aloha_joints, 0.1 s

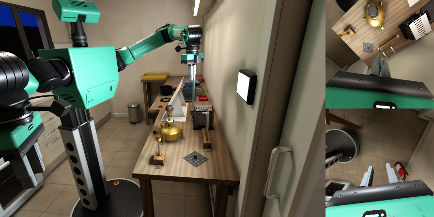R joints 129 93 -118 112 92 -102 -18, 424 -551 325, 0 -1 -100, 61 -79 0, 34. L joints 118 32 -110 93 -67 85 24, 607 148 397, 0 1 -100, 54 84 1, 4. Torso joints 771. Base. Camera 789 -705 566, -36 86 -36, 93 37 -5
[2.063, 0.557, -1.914, 1.631, -1.172, 1.487, 0.411, 0.03, 2.254, 1.628, -2.052, 1.955, 1.604, -1.773, -0.321, 0.31, 0.771, 0.000, 0.000, 0.000]

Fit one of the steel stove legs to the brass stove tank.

[2.041, 0.561, -1.893, 1.730, -1.193, 1.452, 0.170, 0.00, 2.255, 1.629, -2.051, 1.956, 1.605, -1.774, -0.321, 0.31, 0.771, 0.000, 0.000, 0.000]
